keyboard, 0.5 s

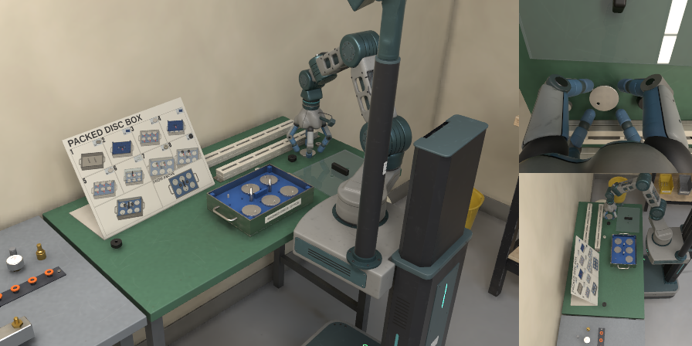R 178 995 1856, 0 100 0, -100 0 3, 62, tips 0 -40 157, 41 0 157, 0 41 157, -41 0 157. Base. Camera 1022, 0 51 86, 100 0 0

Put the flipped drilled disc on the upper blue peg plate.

> a1 f2 w4 e17 x9 thumb 0 5 0 index -4 0 0 middle 0 -5 0 ring 4 0 0
